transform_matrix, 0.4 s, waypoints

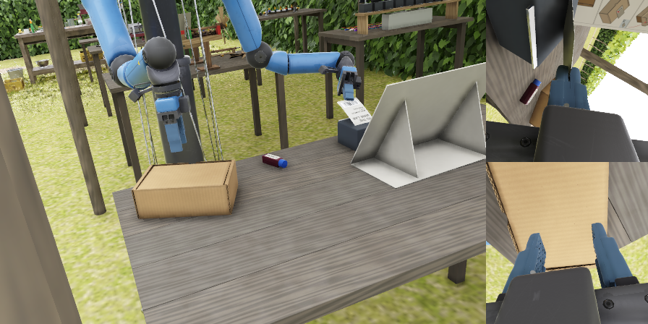R 580 -91 177, 5 2 -100, 94 -33 4, 52. L 361 521 133, 83 -41 -38, 43 3 90, 0. Base. Camera 1612 -206 536, -89 24 -39, 30 95 -11
right matrix: 0.330 0.943 0.047 0.580 0.943 -0.331 0.024 -0.091 0.038 0.037 -0.999 0.177; gripper: 0.052
left matrix: 0.356 0.426 0.831 0.361 0.913 0.029 -0.406 0.521 -0.197 0.904 -0.379 0.133; gripper: 0.000
base: 0.000 0.000 0.000

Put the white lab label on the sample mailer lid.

right matrix: 0.387 0.921 0.049 0.600 0.921 -0.388 0.021 -0.119 0.038 0.037 -0.999 0.186; gripper: 0.000
left matrix: 0.411 0.401 0.819 0.387 0.892 0.010 -0.453 0.451 -0.190 0.916 -0.353 0.157
